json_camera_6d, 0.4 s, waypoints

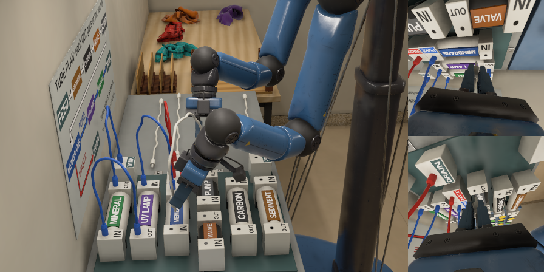R -1 22 1417, -1 100 -1, 100 1 -3, 13. L -57 142 1212, -43 73 53, -27 46 -84, 13. Base. Camera 848, -3 -88 -48
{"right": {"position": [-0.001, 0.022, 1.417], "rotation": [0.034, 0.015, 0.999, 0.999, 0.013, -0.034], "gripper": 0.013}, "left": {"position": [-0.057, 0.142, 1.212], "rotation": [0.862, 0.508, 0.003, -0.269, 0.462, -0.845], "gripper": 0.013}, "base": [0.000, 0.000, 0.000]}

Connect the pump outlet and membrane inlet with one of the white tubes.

{"right": {"position": [-0.005, 0.049, 1.416], "rotation": [-0.020, 0.020, 1.000, 1.000, -0.015, 0.021], "gripper": 0.000}, "left": {"position": [-0.064, 0.171, 1.200], "rotation": [0.854, 0.517, 0.054, -0.231, 0.470, -0.852], "gripper": 0.000}, "base": [0.000, 0.000, 0.000]}
